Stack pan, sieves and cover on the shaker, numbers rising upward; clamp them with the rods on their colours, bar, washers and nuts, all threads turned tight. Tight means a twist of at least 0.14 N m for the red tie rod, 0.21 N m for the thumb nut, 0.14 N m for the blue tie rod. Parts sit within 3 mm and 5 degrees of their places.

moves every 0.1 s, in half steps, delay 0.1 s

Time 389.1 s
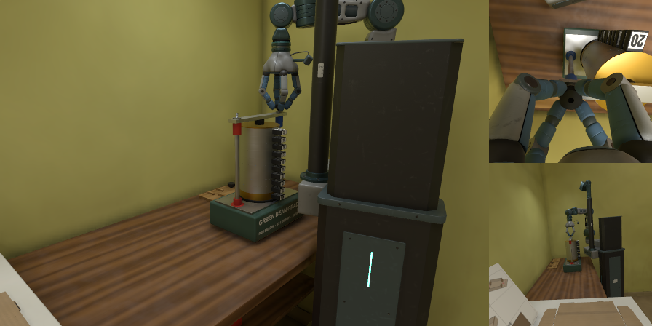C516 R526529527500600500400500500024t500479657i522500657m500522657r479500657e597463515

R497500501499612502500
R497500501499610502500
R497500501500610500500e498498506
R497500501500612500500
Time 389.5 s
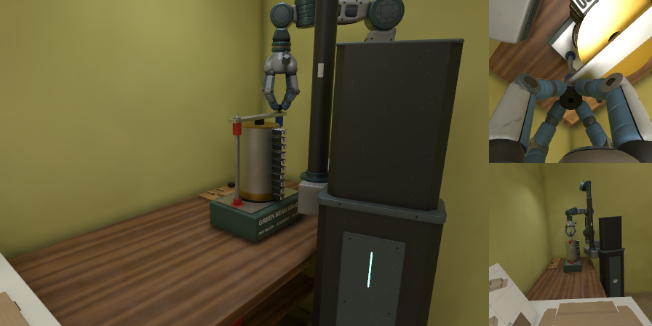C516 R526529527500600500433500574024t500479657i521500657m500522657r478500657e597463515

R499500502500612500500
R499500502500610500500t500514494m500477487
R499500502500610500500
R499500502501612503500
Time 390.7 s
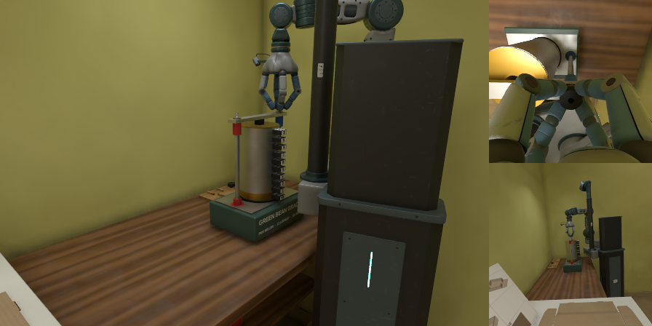C516 R526529527500600500600500505024t500480657i521500657m500523657r478500657e597463515

hold
R503500499500496500500t500510496i482500492m500482491r519500491
R504500498500488500500t500503498i494500497m500494497r506500497
R504500498500460500500t500499500i501500500m500501500r499500500
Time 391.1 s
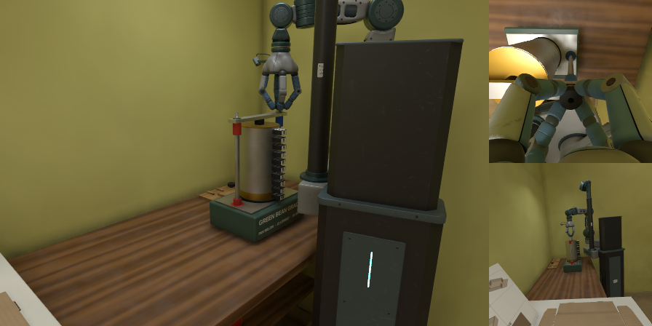C516 R526529527500600500600500507025t500479657i522500657m500523657r478500657e597463515

R503500499500432500500t500497500i503500500m500503500r497500500
R503500499500410500500t500496500i504500500m500505500r495500500
R503500499500396500500t500494500i505500500m500506500r495500500
R500500500500390500500t500495500i505500500m500503501r496500500
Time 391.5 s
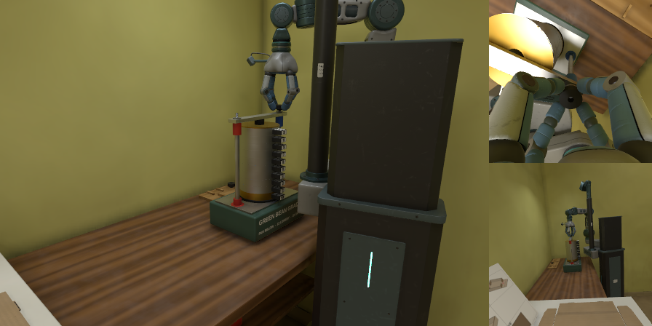C516 R526529527500600500582500557033t500475658i526500657m500527657r474500657e597463515

R500500500500388500500t500497500i502500500
R500500500500388500500
R500498500500390500500t500501500
R500498500500390500500
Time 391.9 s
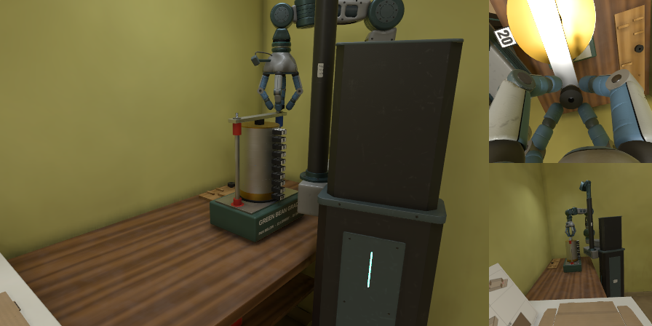C516 R526529527500600500513500599039t500471658i529500657m500529658r471500657e597463515

R500500500500390500500
R500500500500390500500
R500500500500390500500
R500500500500390500500
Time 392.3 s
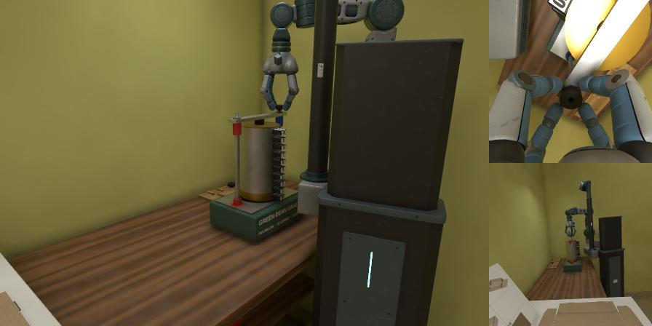C516 R526528527500600500436500577038t500472658i529500657m500529658r471500657e597463515

R500498500500390500500
R500498500500390500500
R501500498500390500500
R501500498500390500500
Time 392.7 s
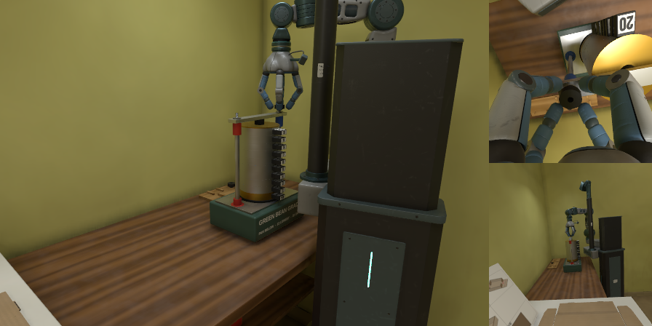C516 R526528527500600500400500505038t500472658i529500657m500529658r471500657e597463515

R500500500500390500500
R500500500500390500500
R500498500502390501500
R500498500502390501500
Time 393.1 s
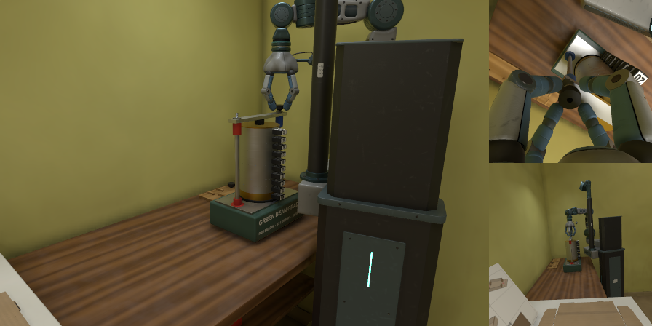C516 R526528526500600500428500430038t500472658i529500657m500529658r471500657e597463516

R500500500500390500500
R500500500500390500500
R502498501500390500500
R501498498500390500500
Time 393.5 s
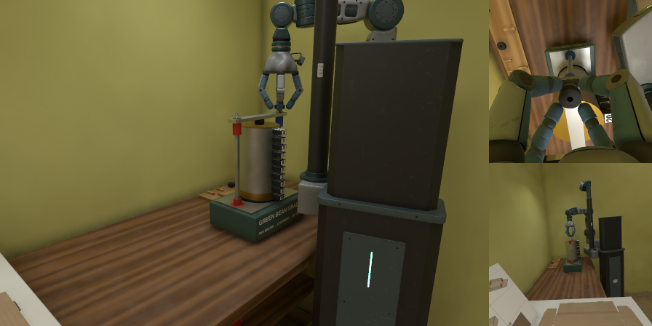C516 R526528527500600500503500400038t500472658i529500657m500529658r471500657e597463516

R500500500500390500500
R500500500502390501500
R500500500502398501500
R500500500500436500500
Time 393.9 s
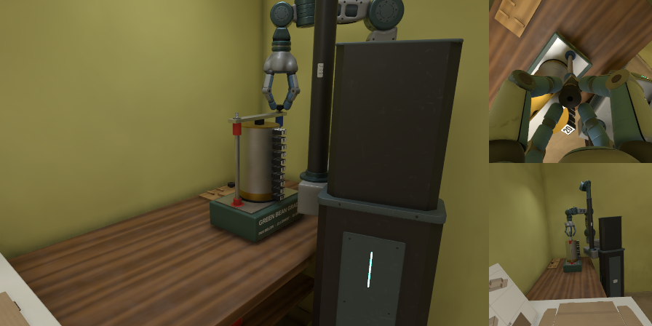C516 R526528527500600500575500433038t500472658i529500657m500529658r471500657e597463516

R500500500500476500500
hold
hold
R500500500500504500500t500505500i495500500m500494500r505500500
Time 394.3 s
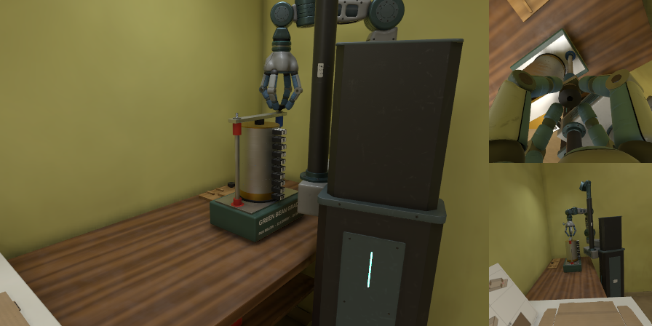C516 R526528527500600500586500449038t500472658i529500657m500529658r471500657e598463516

R500500500500512500500
R500500500500524500500t500505500i495500500m500494500r505500500
R501500498500538500500t500505500i495500500m500494500r505500500
R500500500500568500500t500500499i495500500m500494500r505500500
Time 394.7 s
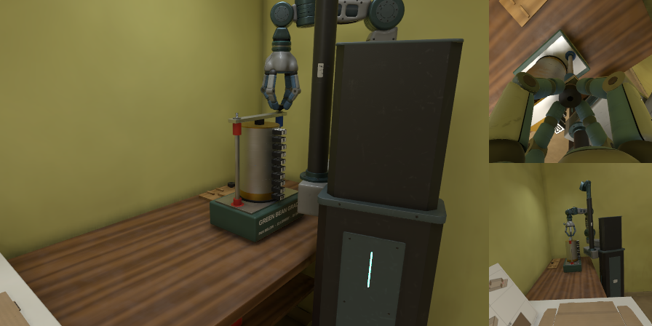C516 R526528527500600500579500438028t500476658i524500657m500523658r476500657e598463516

R500500500500598500500t500500499i499500500m500499499r502500500
R500500500500610500500t500508497i491500496m500490495r509500496
R500500500500614500500t500514494i483500491m500481490r518500491
R502500501500614500500t500518492i476500486m500475486r524500486
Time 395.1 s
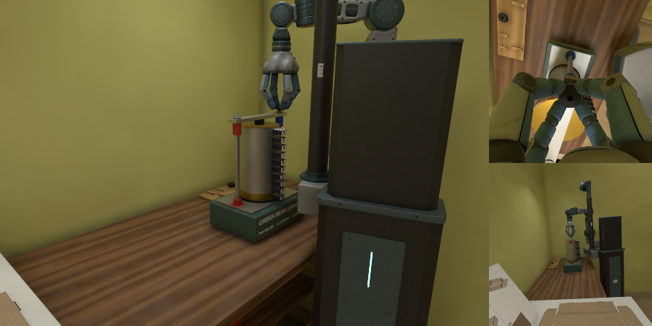C516 R526528527500600500519500402026t500477657i522500658m500522658r478500658e597463516

R502500501500614500500i477500487
R501498498500614500500
R501498498500612500500
R503498499500612500500
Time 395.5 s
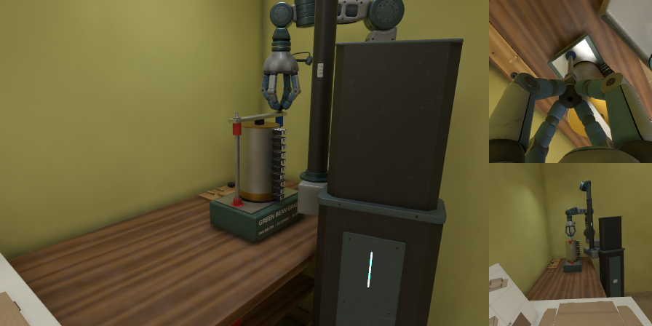C516 R526528527500600501439500421024t500478657i521500657m500521657r479500657e597463515

R503498499499614502500
R503498499497614501500
R503498499498612499500
R501498498500612500500
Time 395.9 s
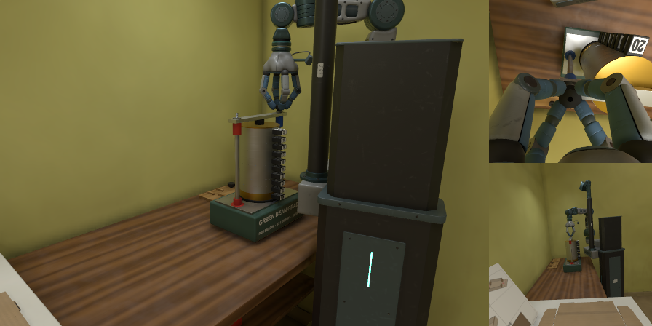C516 R526528527500600500400500493024t500479657i521500657m500521657r479500657e598463515

R501498498500612500500
R503498499500612500500
R501498498500614500500
R501498498500614500500
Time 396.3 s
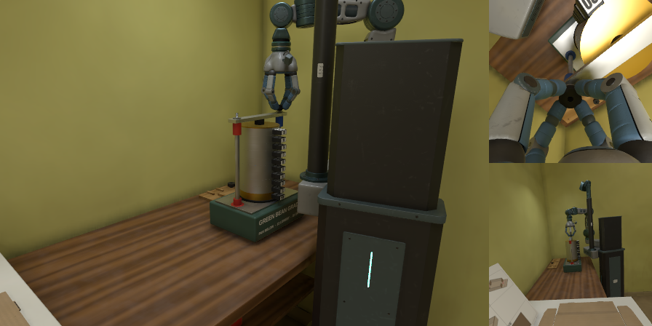C516 R526528527500600500428500570024t500479657i521500657m500521657r479500657e597463515

R503498499500612500500
R501498498500612500500e504498505
R501498498499614502500
R503498499499614502500
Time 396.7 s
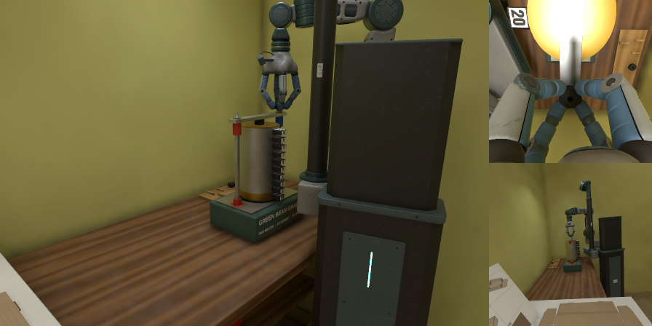C516 R526528527500600500504500600024t500478657i521500657m500521657r479500657e597463515

R501498498500612500500
R501498498500612500500
R501498498500614500500
R501498498500614500500
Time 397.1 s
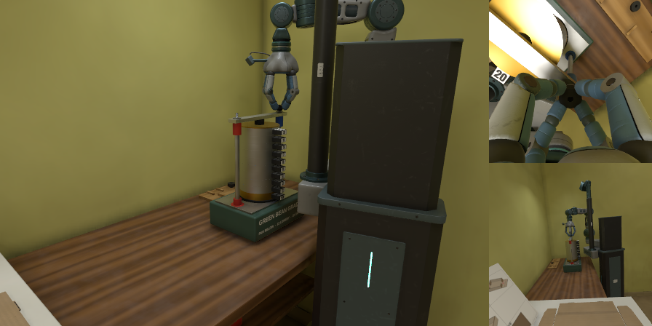C516 R526528527500600500578500563024t500478657i521500657m500521657r479500657e597463515

R501498498500606500500
R501498498500566500500
R501498498500524500500
hold
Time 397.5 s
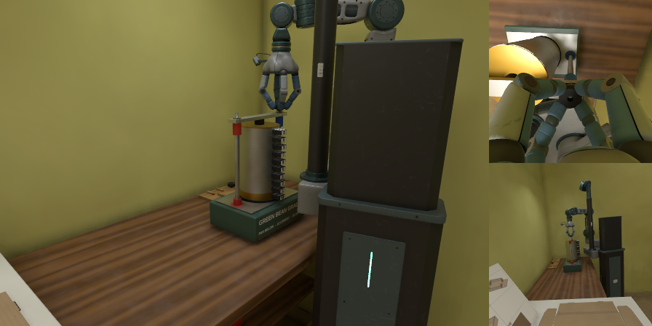C516 R526528527500600500600500507024t500478657i521500657m500521657r479500657e597463515

hold
R501498498500494500500t500512495i483500491m500481490r518500491
R501498498500486500500t500504498i494500497m500493497r506500497
R501498498500460500500t500499500i501500500m500501500r499500500
